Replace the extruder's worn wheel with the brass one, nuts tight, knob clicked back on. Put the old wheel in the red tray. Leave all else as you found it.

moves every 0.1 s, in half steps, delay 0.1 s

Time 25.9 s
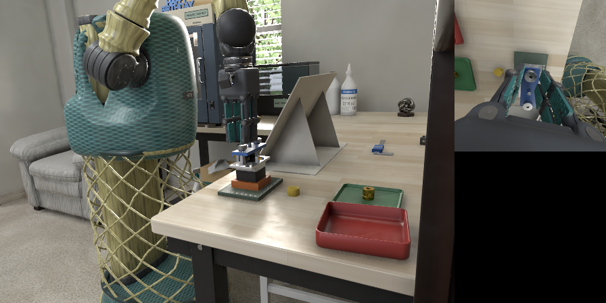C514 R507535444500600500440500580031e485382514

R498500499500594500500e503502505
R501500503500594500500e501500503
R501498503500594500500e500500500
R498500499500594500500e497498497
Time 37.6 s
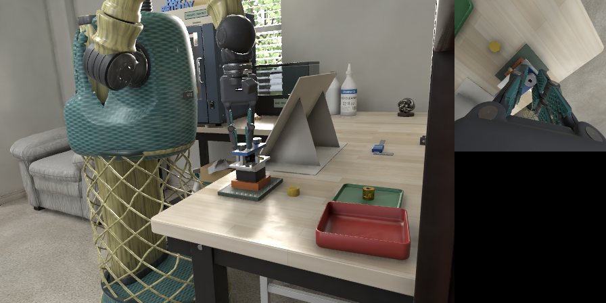C514 R507539444500600500401500483020e469376491

R502498501500456500500
R500498500500486500500
hold
hold
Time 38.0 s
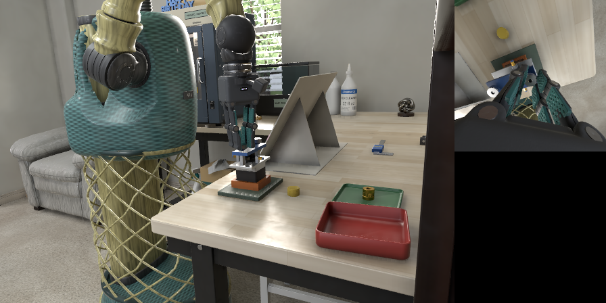C514 R507539444501600500407501464020e469376491

R502498501500500500510
hold
hold
hold
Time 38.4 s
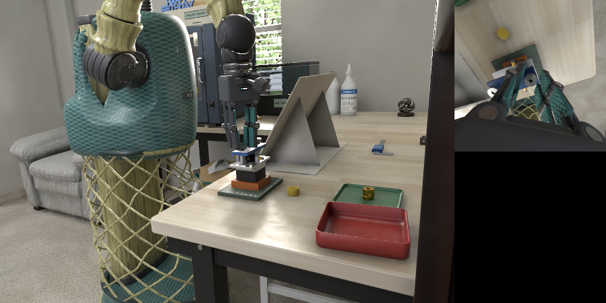C514 R507538444500600500407501463030e469376491

hold
hold
R499490502500538500500
R499480502500576500500
R501480503500594500500
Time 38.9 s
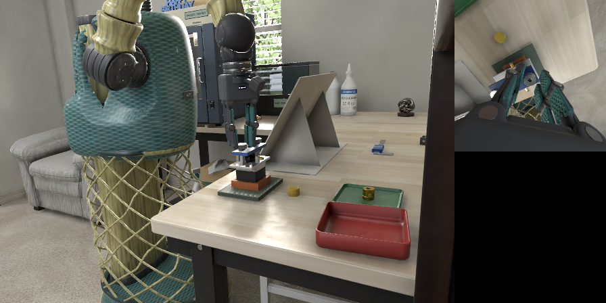C514 R507536444500600500400500490030e472376497

R500488500500602500500
R500496500500602500500
R502500501500596500500
R501500503500592500500e535520541
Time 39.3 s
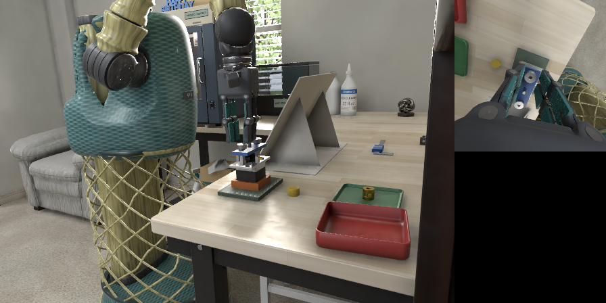C514 R507535444500600500421500561030e484381513

R500500500500592500500e508506509
R496500499500594500500e500500500
R498500499500594500500e497498497
R501500503500594500500e499500497
